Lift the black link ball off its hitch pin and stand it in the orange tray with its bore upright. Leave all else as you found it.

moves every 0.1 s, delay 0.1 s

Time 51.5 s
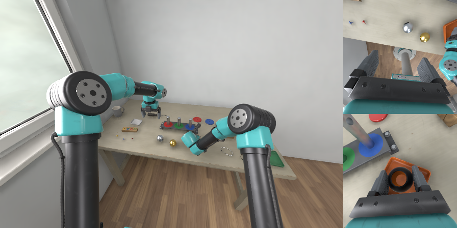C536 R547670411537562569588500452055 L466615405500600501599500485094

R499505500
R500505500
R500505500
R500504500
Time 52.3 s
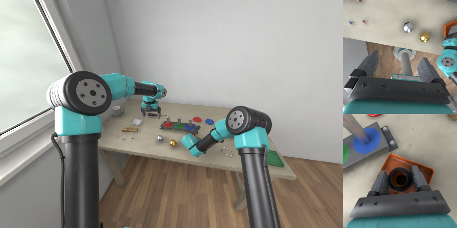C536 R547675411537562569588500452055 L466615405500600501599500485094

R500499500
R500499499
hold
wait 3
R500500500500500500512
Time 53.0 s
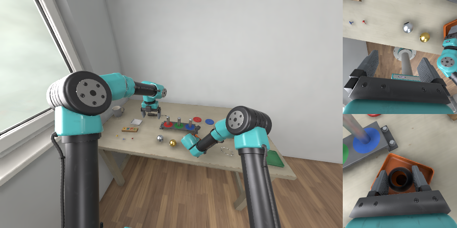C536 R547675411537562569588500452055 L466615405500600501599500485094

hold
hold
hold
R500499500
R500493500
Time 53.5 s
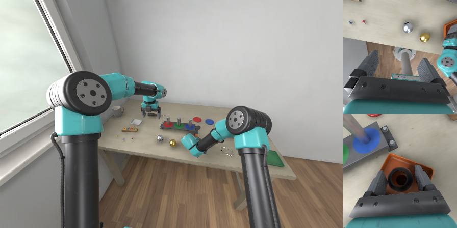C536 R547675411537562569588500452067 L466615405500600501599500485094

R499485499
R498475497
R497467494
R494460489
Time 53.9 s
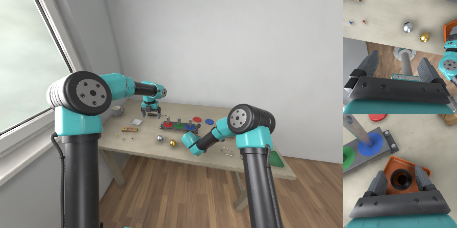C536 R546667410537562569588500452067 L466615405500600501599500485094

R491459484
R490463481
R491470483
R492477487
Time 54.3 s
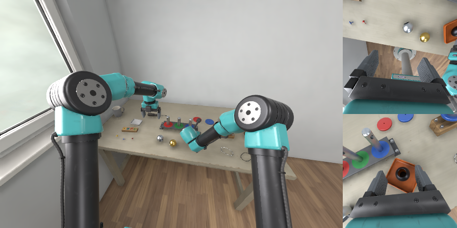C536 R543650403537562569588500453067 L466615405500600501599500485094

R495486491
R498493496
hold
hold
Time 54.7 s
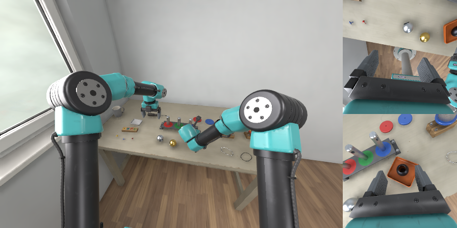C536 R541645400537562569588500452067 L466615405500600501599500485094

hold
hold
hold
hold
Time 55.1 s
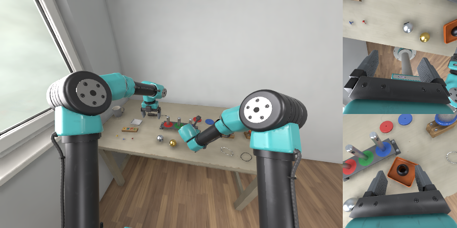C536 R541645400537562569588500452067 L466615405500600501599500485094

hold
hold
hold
hold
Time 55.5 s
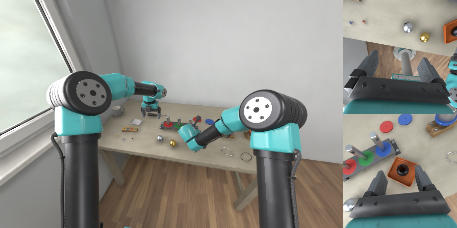C536 R541645400537562569588500452067 L466615405500600501599500485094

done
